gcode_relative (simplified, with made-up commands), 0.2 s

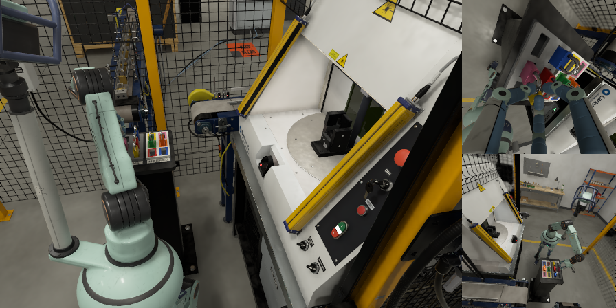R 439 278 102, 17 -39 -91, 36 -83 42, 14, tips 0 -14 146, 14 8 147, -13 8 146. Base. Camera -564 -414 929, 75 14 -64, 20 -98 2

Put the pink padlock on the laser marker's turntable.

G91 G1 X1.4 Y-4.9 Z-11.0 A0.0 B0.0 C0.0 S0.0
M100 (thumb) 0.0 4.3 0.0
M100 (index) -3.2 -2.7 -0.1
M100 (middle) 3.7 -2.7 -0.1
